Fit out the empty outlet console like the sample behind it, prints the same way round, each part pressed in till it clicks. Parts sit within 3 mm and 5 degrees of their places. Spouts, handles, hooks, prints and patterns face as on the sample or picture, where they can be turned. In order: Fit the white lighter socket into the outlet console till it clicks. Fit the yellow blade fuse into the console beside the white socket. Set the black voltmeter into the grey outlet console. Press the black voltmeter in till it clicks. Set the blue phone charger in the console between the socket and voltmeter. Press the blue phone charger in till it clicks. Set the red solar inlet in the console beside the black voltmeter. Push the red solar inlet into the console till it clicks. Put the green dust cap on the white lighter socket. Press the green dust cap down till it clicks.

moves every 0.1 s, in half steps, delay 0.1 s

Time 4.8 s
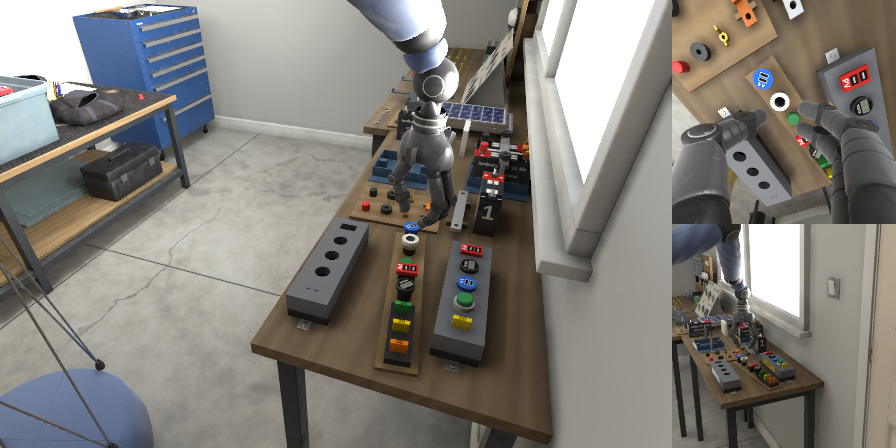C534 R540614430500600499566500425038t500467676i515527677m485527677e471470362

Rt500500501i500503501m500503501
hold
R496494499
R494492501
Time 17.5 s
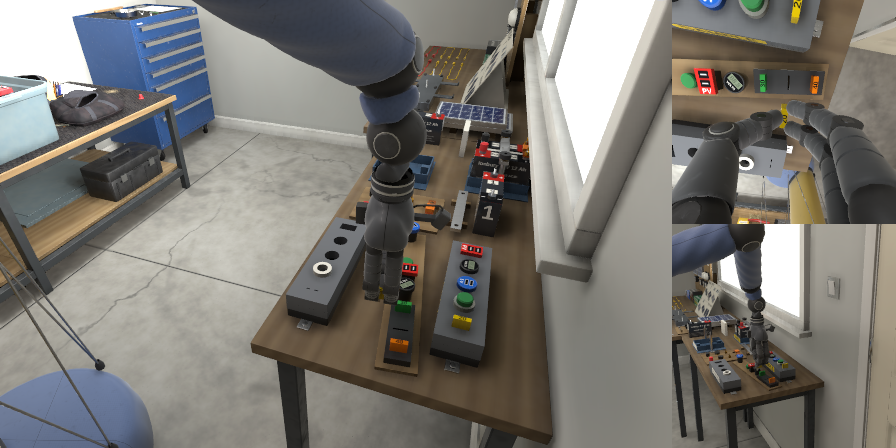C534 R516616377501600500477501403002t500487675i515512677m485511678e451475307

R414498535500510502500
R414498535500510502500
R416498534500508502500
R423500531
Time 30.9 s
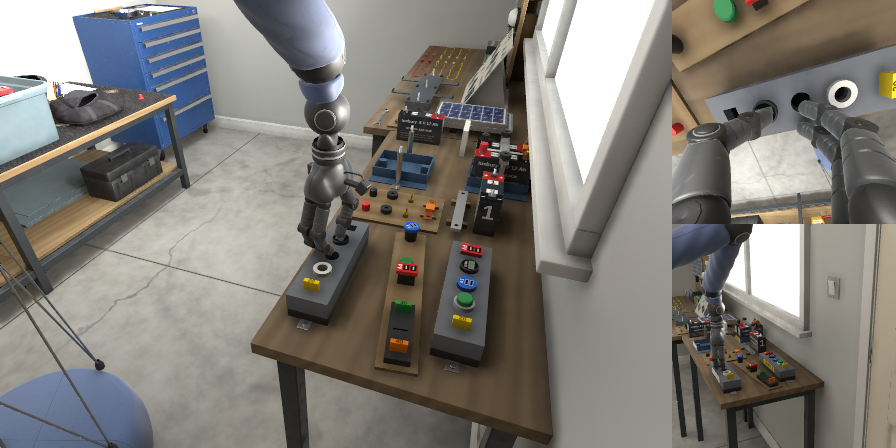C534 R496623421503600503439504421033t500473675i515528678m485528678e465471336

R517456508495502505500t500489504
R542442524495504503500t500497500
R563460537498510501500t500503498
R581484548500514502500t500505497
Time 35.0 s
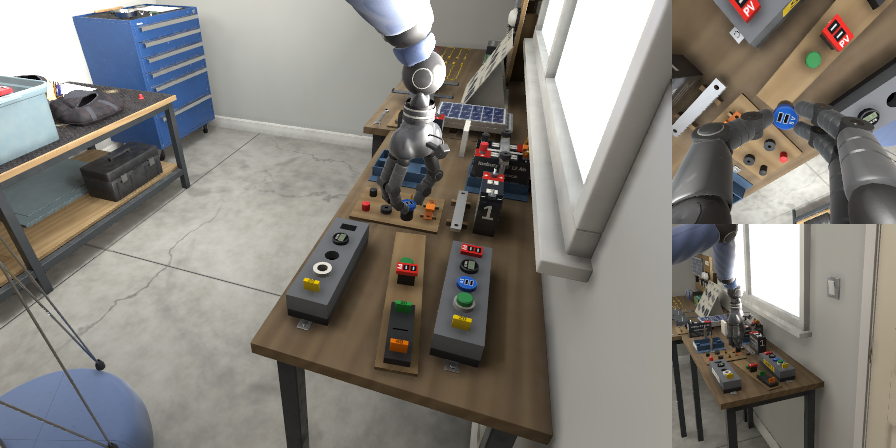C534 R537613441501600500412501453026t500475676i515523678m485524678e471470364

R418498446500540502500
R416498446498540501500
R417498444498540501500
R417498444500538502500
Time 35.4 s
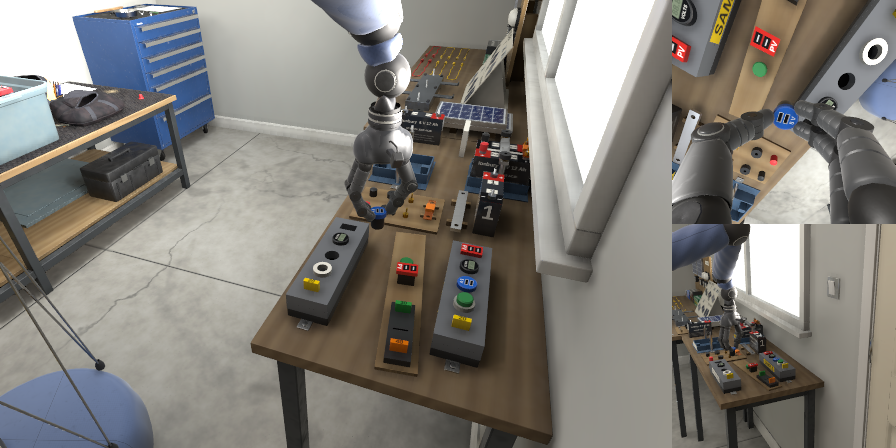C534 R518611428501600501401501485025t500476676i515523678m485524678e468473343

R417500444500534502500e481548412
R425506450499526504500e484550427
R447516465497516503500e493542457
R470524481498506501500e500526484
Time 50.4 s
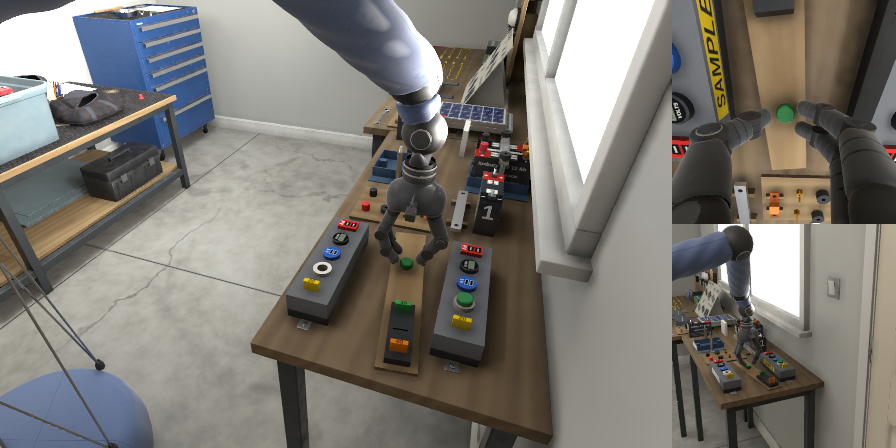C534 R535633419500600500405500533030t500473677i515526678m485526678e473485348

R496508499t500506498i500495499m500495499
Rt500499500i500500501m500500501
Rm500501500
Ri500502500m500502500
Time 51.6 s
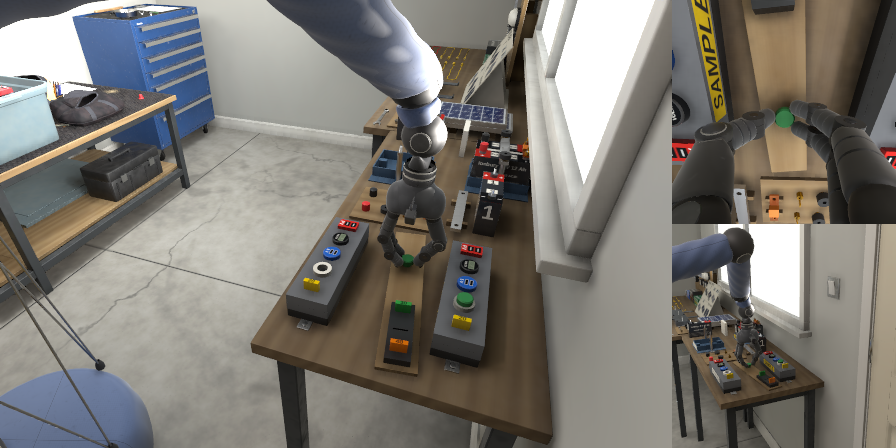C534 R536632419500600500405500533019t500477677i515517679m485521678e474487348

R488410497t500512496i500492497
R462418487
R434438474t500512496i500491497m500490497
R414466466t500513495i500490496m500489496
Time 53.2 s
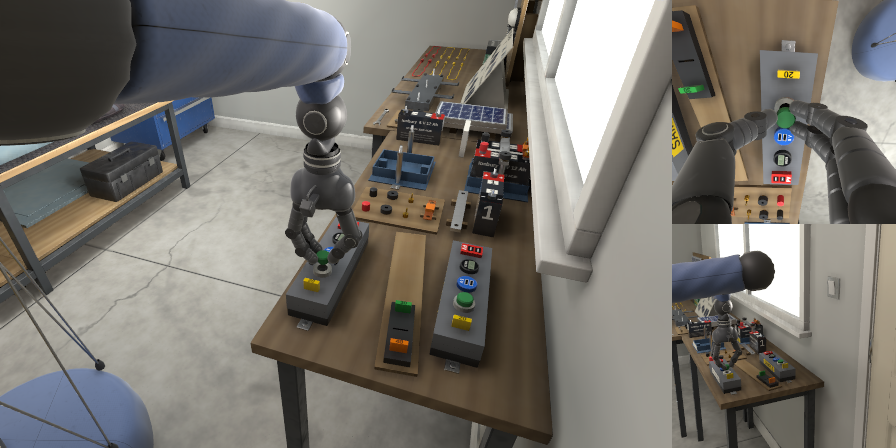C534 R493618401500600500405500533016t500480676i515516678m485519678e457504303

hold
hold
hold
R499502498497500503500
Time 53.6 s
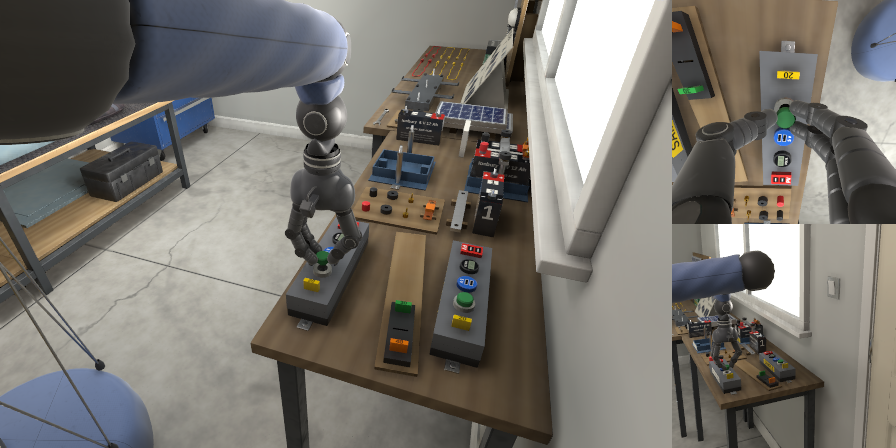C534 R492619401500600500406500533016t500480676i515516678m485520678e457504303

R499510498495500505500
R498514500495500505500
R498516501e508476518
R498510501e503488507
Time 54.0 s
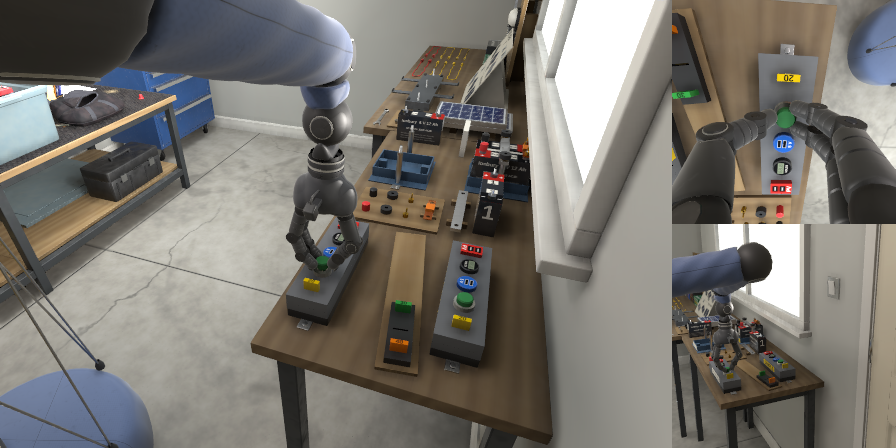C534 R493622401497600497406498533016t500480676i515516678m485520678e459498308

hold
hold
Rt500512495i500491496m500489496e501496502
R498496500t500505498i500496498m500495498e501480506
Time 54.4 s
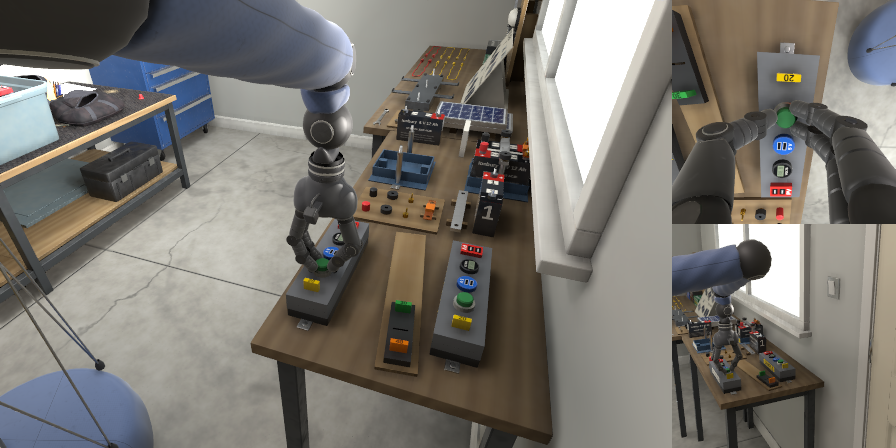C534 R492623401496600497406498533016t500480676i515517678m485520678e460497309

R498494500t500499500i500501500m500501500e500476508
R496490501t500498500i500502500m500502500e499478506
R496480501500500498500t500497500i500503500m500503500e495488495
R492472500503500497500t500497500i500504500m500504500e491496488
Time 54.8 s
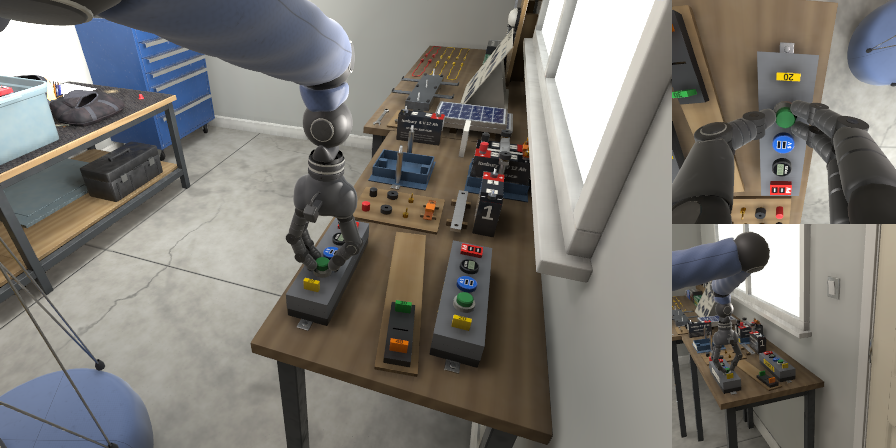C534 R492622401497600497406498533020t500477677i515518678m485522678e460491311

R480476506503500497500t500497500i500504500e491506484
R469486511503500497500i500505500m500502500e495512487
R466496513503500497500
R471500512
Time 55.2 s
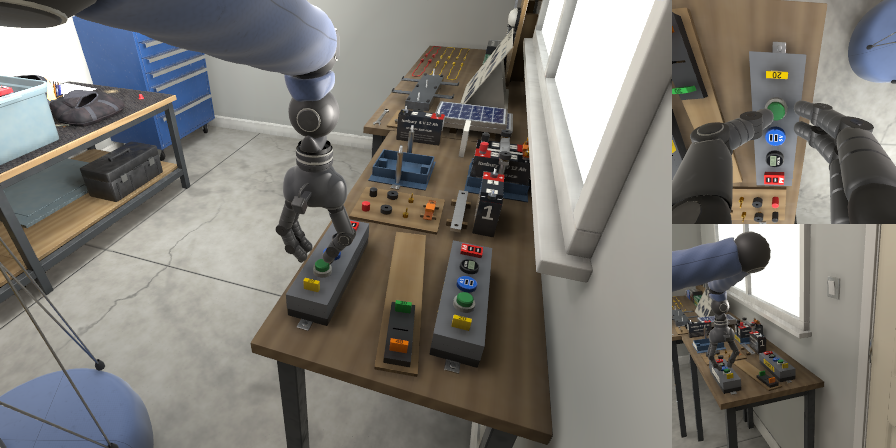C534 R488618402499600499405500533027t500474677i515523678m485525678e458491308

R482506506
R490514500
R496518499
R494522499
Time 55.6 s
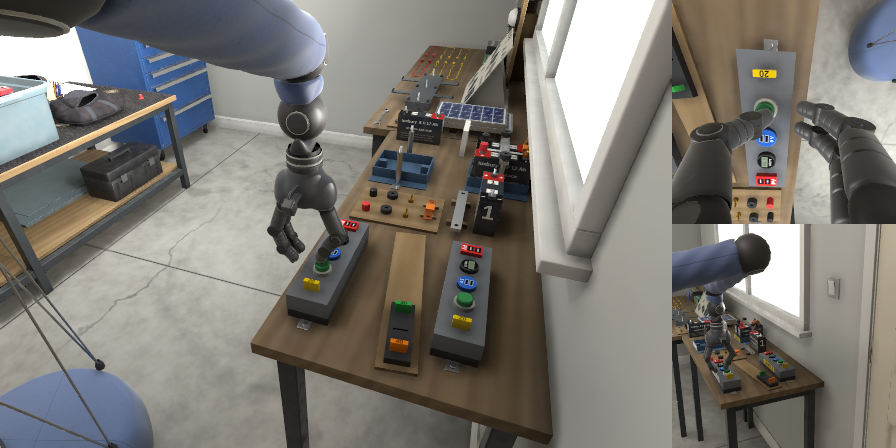C534 R485620404500600500405500533028t500475676i515525678m485525678e458492308

R494528499t500498501
R494532499t500498502
R492532498
R492532498
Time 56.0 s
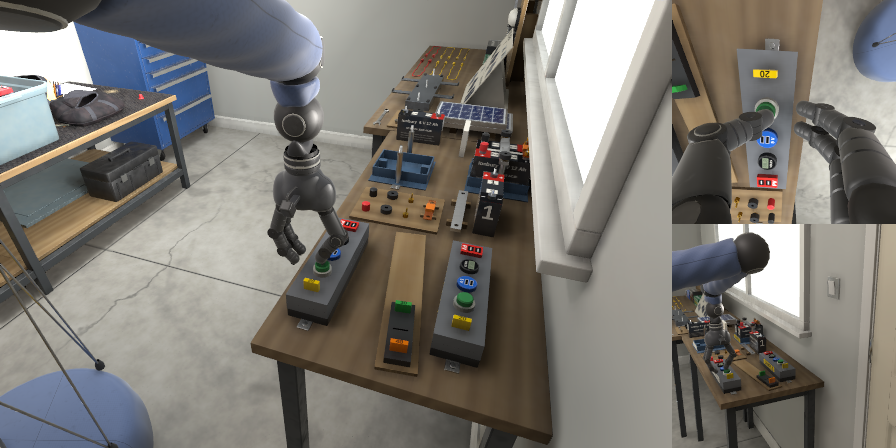C534 R485621404503600499406503533027t500475674i515525678m485525678e458492309

Rt500496504
hold
R492528498t500495505
R492512498
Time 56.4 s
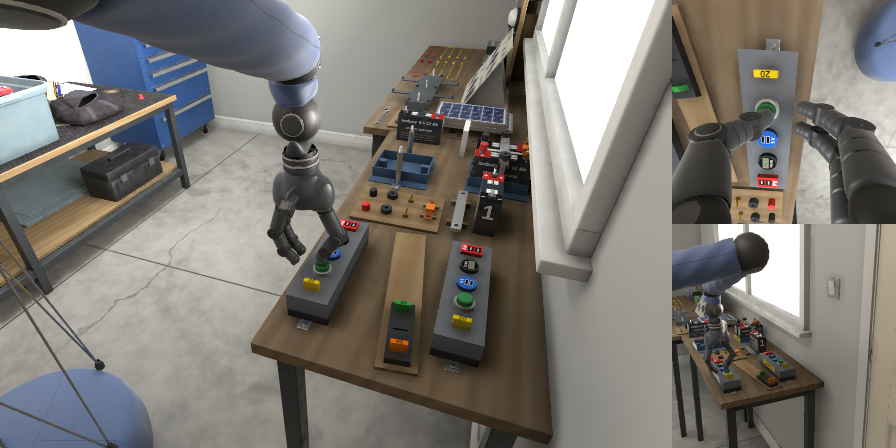C534 R485621404504600499406504533027t500476674i515525678m485525678e459492309

R492490498t500488505i500506500m500506500e491504484
R494460499503498503500t500478503i500514500m500514500e484452498
R494432501503500497500t500475501i500515500m500515500e475422494
R487418501504500482500t500490498e463408491
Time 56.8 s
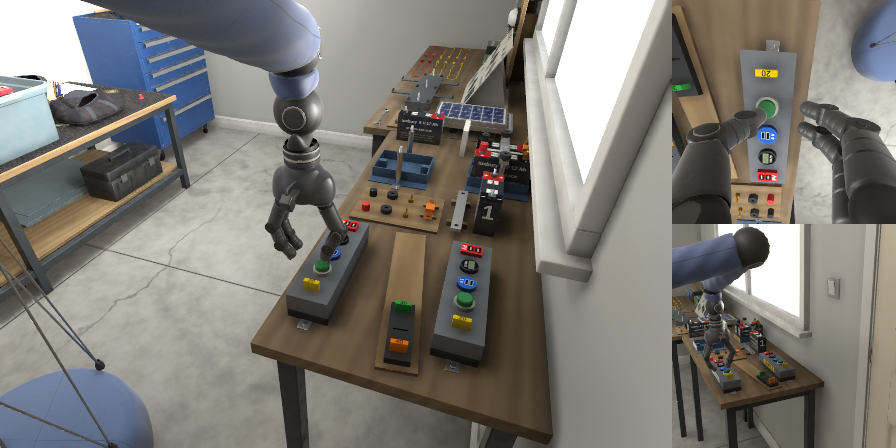C534 R485615403503600500405503532050t500461679i515532678m485533678e457487309

R482428500505500468500t500500498e456408488
R480434497507500461500t500506498e453424481
R476436497506500456500
R472432496507500452500
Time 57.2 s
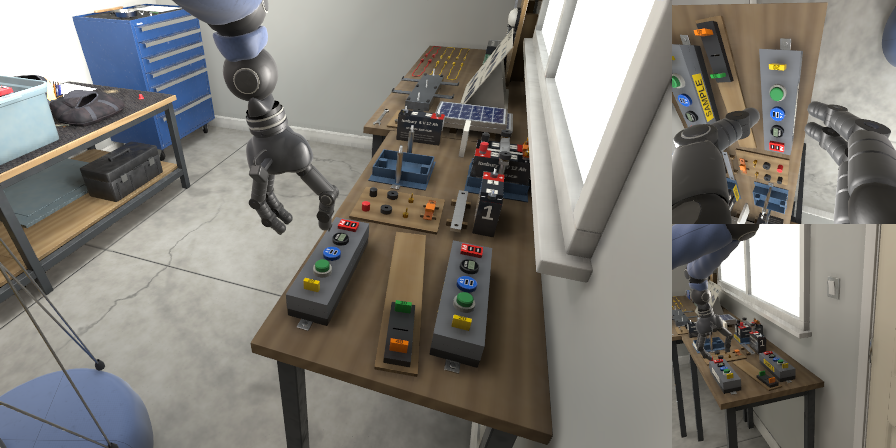C534 R482600403527596504409524533061t500457677i515540678m485540678e448467306

R472442496506500458500
R478460499504500472500
R487478501503500486500
R494492501501500494500
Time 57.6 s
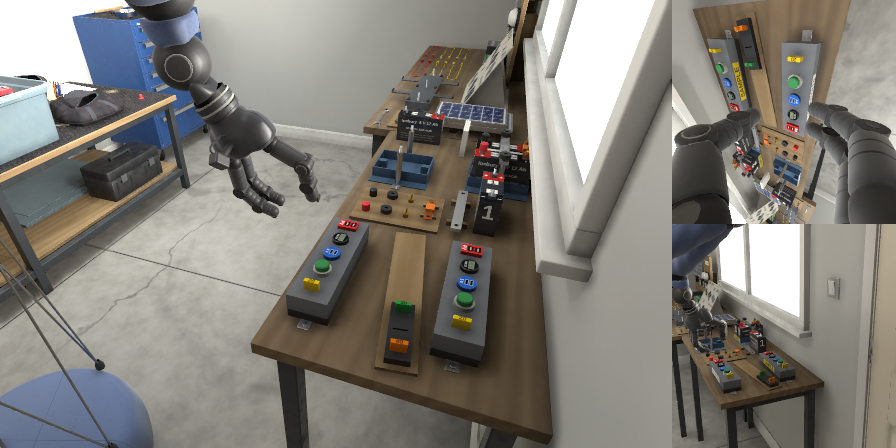C534 R478589402551585508418546535060t500458677i515540678m485541678e441458305

hold
hold
R498496501
hold
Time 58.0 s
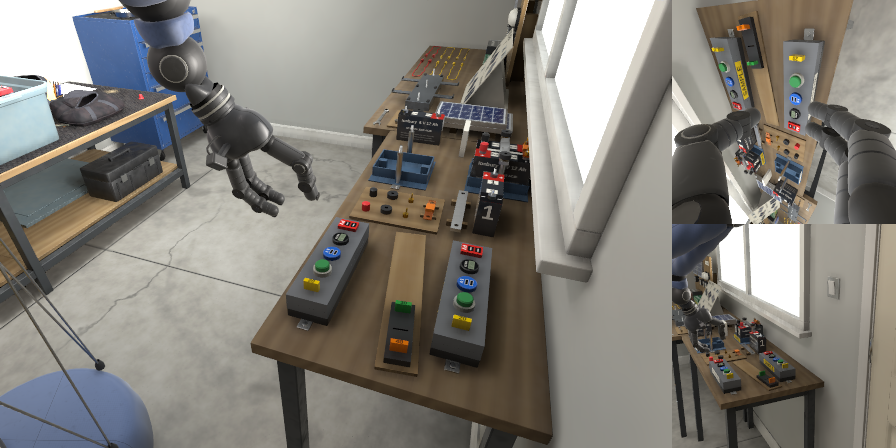C534 R478589402553585508419547535060t500458677i515540678m485541678e441458304

hold
hold
hold
hold
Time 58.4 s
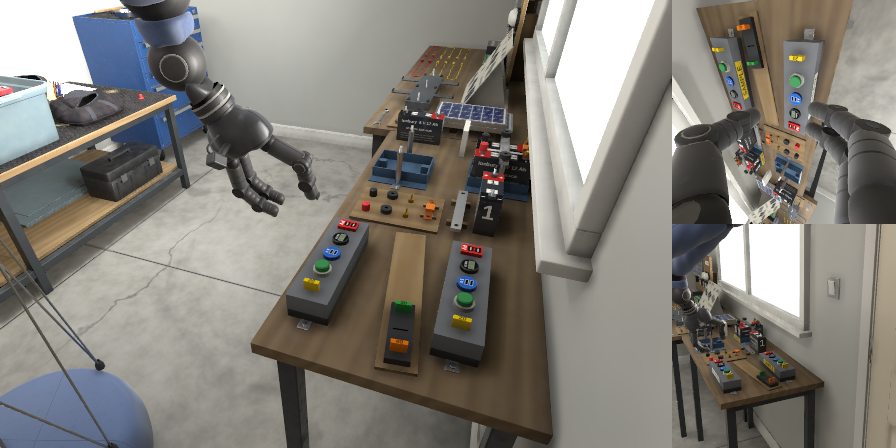C534 R478589402553585508419547535060t500458677i515540678m485541678e441458304

hold
hold
hold
hold
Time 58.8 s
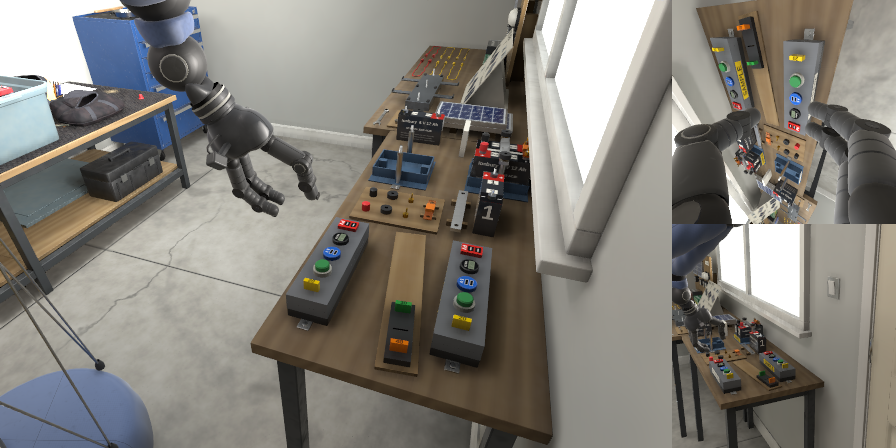C534 R478589402553585508419547535060t500458677i515540678m485541678e441458304

done
